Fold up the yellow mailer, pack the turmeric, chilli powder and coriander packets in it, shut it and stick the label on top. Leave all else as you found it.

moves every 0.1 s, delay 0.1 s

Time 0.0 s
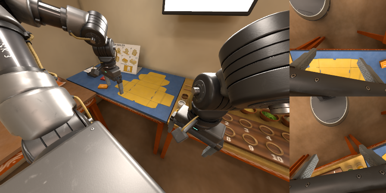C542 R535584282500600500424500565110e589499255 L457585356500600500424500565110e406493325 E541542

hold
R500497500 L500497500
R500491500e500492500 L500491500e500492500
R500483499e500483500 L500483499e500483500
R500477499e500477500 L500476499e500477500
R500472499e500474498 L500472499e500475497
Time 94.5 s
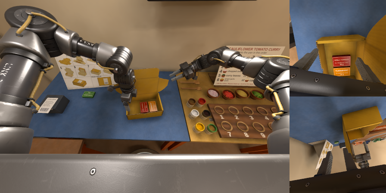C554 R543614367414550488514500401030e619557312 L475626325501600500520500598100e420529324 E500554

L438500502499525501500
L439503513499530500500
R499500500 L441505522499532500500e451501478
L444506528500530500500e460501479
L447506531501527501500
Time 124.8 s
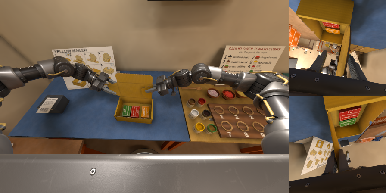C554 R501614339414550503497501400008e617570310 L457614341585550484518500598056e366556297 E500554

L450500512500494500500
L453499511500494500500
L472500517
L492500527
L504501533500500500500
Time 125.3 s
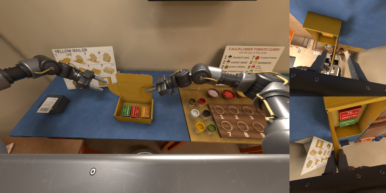C554 R502614339414550503497501400008e618570310 L437614349586550491510500600056e361554291 E500554

L507500531
L511500518
R500500499500500500500 L514500504
L511500498
hold
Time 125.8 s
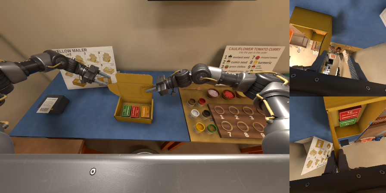C554 R501614339414550503497500400008e618570310 L441614358586550491510500599056e369555300 E500554

R500500500
hold
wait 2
L500500499
L500499498
hold
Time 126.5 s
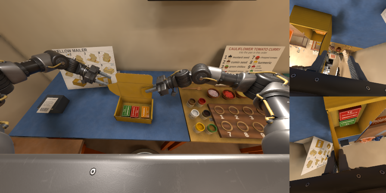C554 R501614339414550503496500400008e618571310 L442614358586550492510500600056e369555300 E500554

hold
hold
L512500498e501498502
L521500496
L518500493
L507500491500502500500
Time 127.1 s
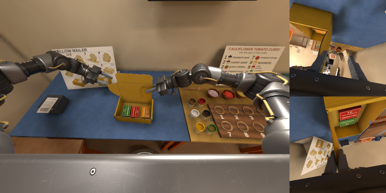C554 R501614339414550503497500400008e618571310 L446614357586550491510500600056e369555300 E500554

L501499488500504500500
L501499485500506500500
L504500482500509500500
L507500481500511500500
L511500480500513500500
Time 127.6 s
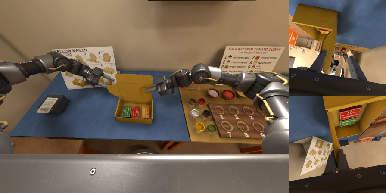C554 R502614339413550502498500400008e618570310 L448614350585550483520500598055e370553301 E500554

L516500480500513500500
L520500482500513500500
L523500485500511500500
L524500489500508500500
L524500492
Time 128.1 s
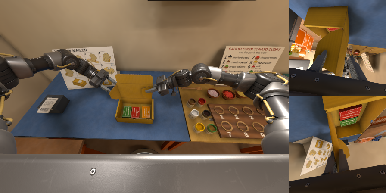C554 R502614339414550502497500400008e618570310 L457614341579550465540500591056e377551307 E500554

L523500495500494500500
L521500497500486500500
L512499499500488500500
hold
L502499501500499499500
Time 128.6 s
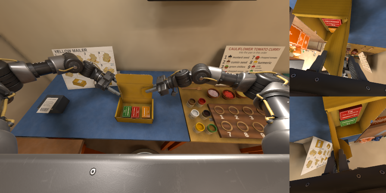C554 R502614339413550503497500400008e618571310 L466614339582551473531500595056e374556304 E500554

hold
hold
L504501501500490500460
L508501503500481500460
L508500505500479500460
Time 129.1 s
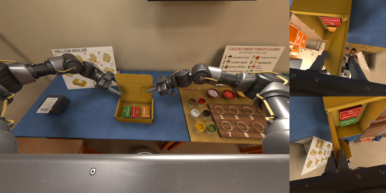C554 R501614339413550503497500400008e618571309 L467614340584550478526500597056e372557303 E500554

L506499506500483500460e488506487
L504499505500490499464
hold
hold
hold
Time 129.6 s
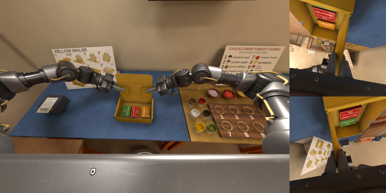C554 R502614339414550503497501400008e618570310 L469614341587550497503500600009e367561297 E500554

hold
R499500496499502500540 L499500497501500500540
R499500492499504500540 L499500491501502500540
R501500489500503500540 L497500487500501500540
R504499487500501500540 L494500486500500500540
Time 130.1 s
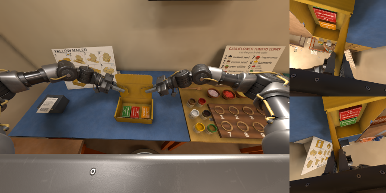C554 R501614338414550504495500400012e618571309 L469614340587550494507500600021e367560297 E500554

R510499487500500500540 L488500488500499500540
R518500488500500500540 L481500491500500500536
R536500491500500500529 L463500496
R548500493 L452499500
R536500495e526491477 L464499500
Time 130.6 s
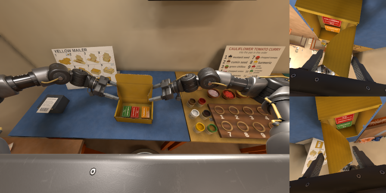C554 R510614332414550506494500400083e627571302 L460614335586550494507500600084e360559290 E500554

R514500497
R501500500500500500500 L498501501
hold
hold
hold
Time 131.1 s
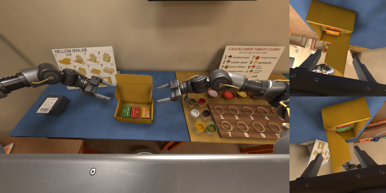C554 R519614331414550506494500400084e634569296 L451614335587550494507500600084e357558285 E500554

R500499499
R500499498 L501500499
R500499498
hold
L500499499
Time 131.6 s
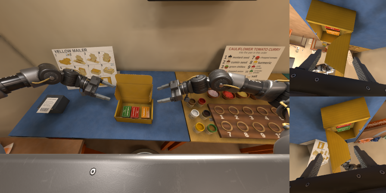C554 R519614330414550506494500400084e634569296 L451614335587550494507500600084e357558285 E500554

hold
hold
L496500475500499505516
L493499449501499510500e480486471
L497499435502500515500
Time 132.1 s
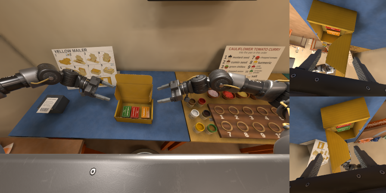C554 R519614330414550506494500400084e634568296 L451614331585552494506500600086e355558283 E500554

L505501436501500518500
L522507450501500523500
L538512467501501526500
L551515488501501525500
L555516506501500523500e590479593
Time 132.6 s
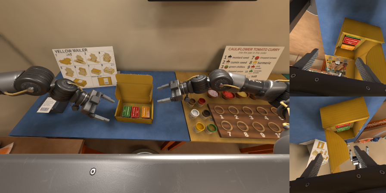C554 R519614331414550506494501400084e634568297 L460617303559581496506500600100e365549296 E500554

L555517518501500520500e599481578
L554517525502500517500e600485559
L551518530501499514500e590492540
L548515533501499512500
L543521527500499509500
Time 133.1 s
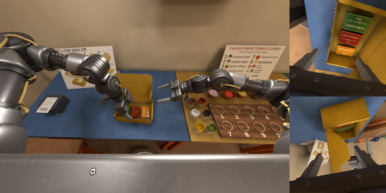C554 R519613330414550506494500400084e634568296 L485624313533594498505500600100e403543322 E500554

L536525518500499506500
L521518509
L507507503
hold
hold
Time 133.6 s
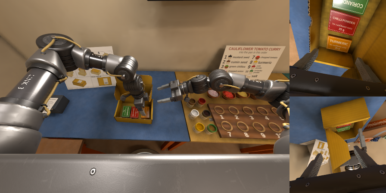C554 R519614330414550506494500400084e633568296 L499634322524597498504501600100e425547327 E500554

hold
hold
L500501500
L499501501
L499501501
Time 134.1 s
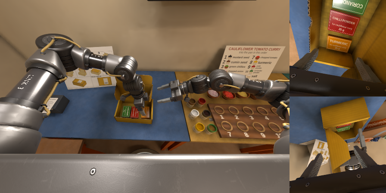C554 R519614330414550506494500400084e633568296 L499634322524597498504501600100e425547327 E500554

hold
hold
hold
L500515499
L500530499
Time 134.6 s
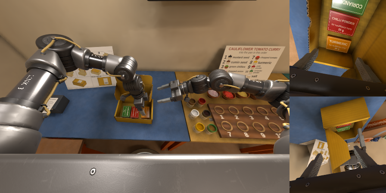C554 R519614330414550506494500400084e634568296 L499634322524597498504501600100e425547327 E500554

L501539499
L501536500e505523499
L500530499e504518499
L500520499e501513499
L500510500e501508499
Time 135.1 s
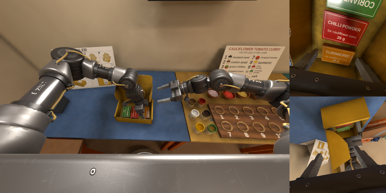C554 R519614330414550506494500400084e634568296 L500650322524597498504501600100e427559327 E500554

L500503500e500504499
hold
hold
hold
L500499500500500500475
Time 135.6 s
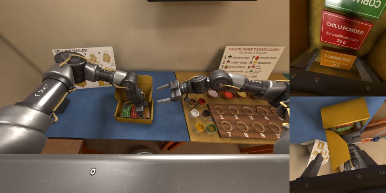C554 R519614330414550506494500400084e634569296 L500654322524597498504501600100e427562326 E500554

hold
hold
hold
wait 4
L498500500500500500490
L495500500
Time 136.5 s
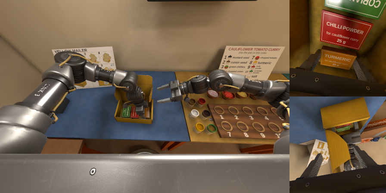C554 R519614330414550506494500400084e634569296 L500653322524597498504501600083e427562326 E500554

L492500500
L492500501
L493500501
hold
hold
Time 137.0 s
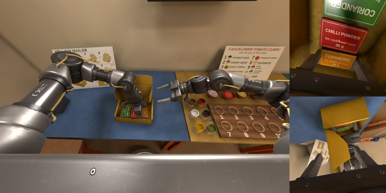C554 R519614330414550506494500400084e634569296 L497653322524597498504501600082e424561326 E500554

hold
R500500500500500500460 L500500500501500500517
R500500500500500500460
R500500500500500500460
hold
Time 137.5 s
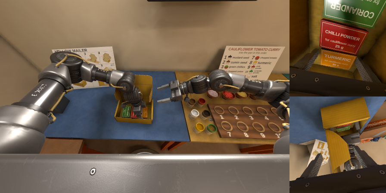C554 R519614330414550506494500400084e634569296 L496653322524597499504500600099e424561326 E500554

hold
hold
R500500500500500500460
R500500500500500500460
R500500500500500500460
